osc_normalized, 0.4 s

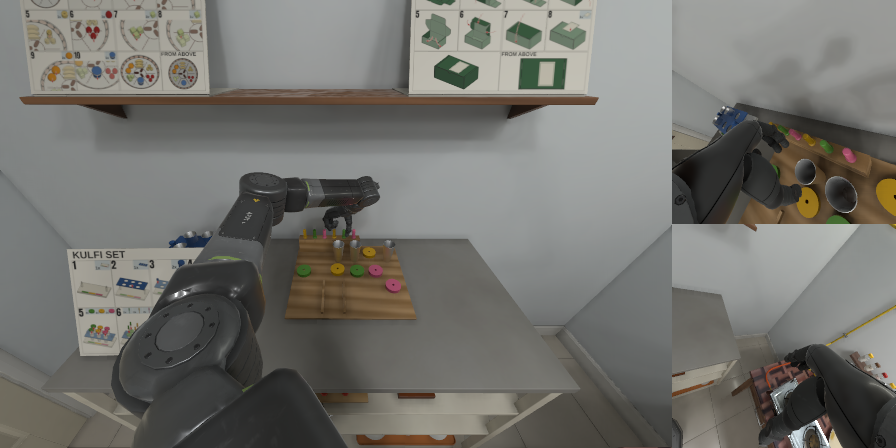R 351 -233 588, 0 0 -100, 100 0 0, 96, tips 15 -12 123, 21 106 124, 4 106 125, -13 107 122, -28 104 102. L 477 573 162, 0 0 -100, 25 -97 0, 56, tips 15 -11 124, 24 -82 125, 7 -82 125, -10 -40 66, -21 -39 60. Base. Head 50 35. Camera 47 70 664, 52 63 -58, 77 -64 0

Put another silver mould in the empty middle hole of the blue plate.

[0.005, -0.004, -0.002, 0.000, 0.000, 0.000, -1.00, 0.000, 0.000, 0.000, 0.000, 0.000, 0.000, 0.000, 0.000, 0.000, 0.000, 0.000, 0.000, 0.000, 0.000, 0.000, -0.006, 0.010, -0.119, 0.008, -0.010, 0.015, -0.18, 0.000, 0.000, 0.000, 0.000, 0.000, 0.000, 0.000, 0.000, 0.000, 0.000, 0.000, 0.000, 0.000, 0.000, 0.000, 0.000, 0.000, 0.000, 0.000, 0.000]
